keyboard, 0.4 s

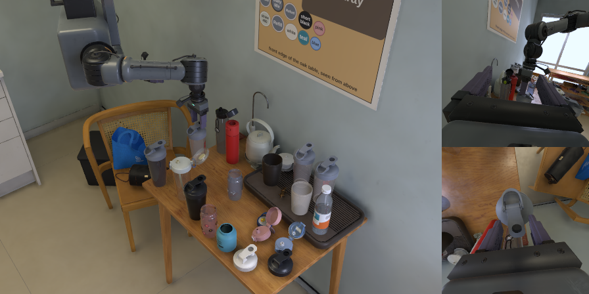R -125 1202 1708, -1 100 0, -64 0 77, 56. L -271 1058 1896, 83 -18 -53, -54 0 -84, 94. Base. Camera 1410, -1 62 78, 100 2 0

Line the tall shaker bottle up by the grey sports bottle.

R> r49 s31
